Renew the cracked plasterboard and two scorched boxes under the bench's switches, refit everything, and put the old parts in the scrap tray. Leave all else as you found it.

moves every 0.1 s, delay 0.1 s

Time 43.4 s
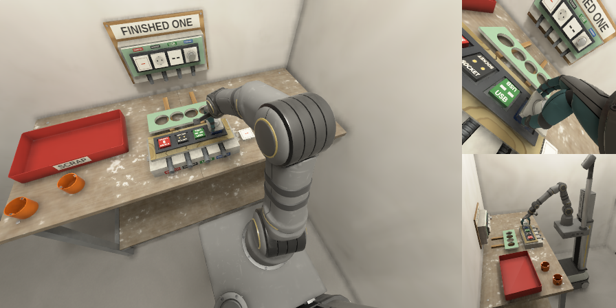C556 R480633377499600500466500594053t514508605i519573605m505573605e522549292

R538485523t501531493
R549492529m500484497
R557498531
R560499530
R562500526
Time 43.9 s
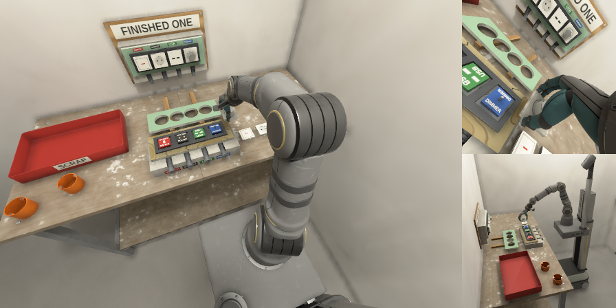C556 R497628387499600499466500594053t514507605i520573605m505573605e526549294

R563500522501500499500
R565500519e526507512
R565500517
R566499515
R565500514
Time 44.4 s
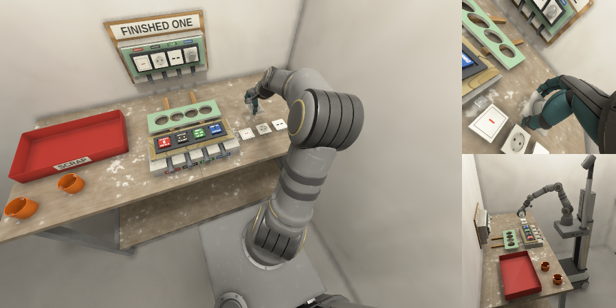C556 R521628395500600500466500594053t513507605i520573605m505573605e536552299

R565500513
R565501513
R565505513
R564510512
R561519512
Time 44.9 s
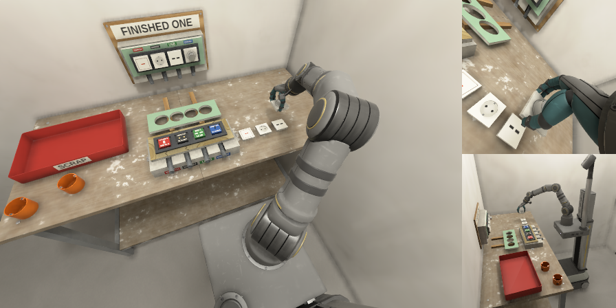C556 R551629402500600500466500594053t513507605i520573605m505573605e547557304

R557528511
R546540509
R536549507
R521550504
R512546502
